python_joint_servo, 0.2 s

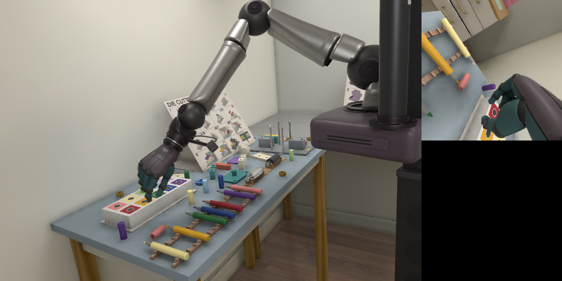R joints -23 61 38 91 39 1 -123, 395 508 82, 35 18 -92, -35 93 5, 13, tips 15 27 124, 15 67 125, 6 43 74, -10 40 66, -21 39 59. Torso joints 734. Base. Camera -356 853 420, 78 -58 -25, -61 -78 -11
arm.servo_j([-0.406, 1.061, 0.657, 1.596, 0.686, 0.024, -2.148])
arm.gripper.move(0.013)
arm.move_thumb(0.015, 0.027, 0.124)
arm.move_index(0.015, 0.067, 0.125)
arm.move_middle(0.006, 0.043, 0.074)
arm.move_ring(-0.010, 0.040, 0.066)
arm.move_little(-0.021, 0.039, 0.059)
torso.move(0.734)
base.move(0.000, 0.000, 0.000)

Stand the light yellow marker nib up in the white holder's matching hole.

arm.servo_j([-0.617, 1.002, 0.412, 1.495, 0.784, 0.299, -1.931])
arm.gripper.move(0.012)
arm.move_middle(0.006, 0.044, 0.074)
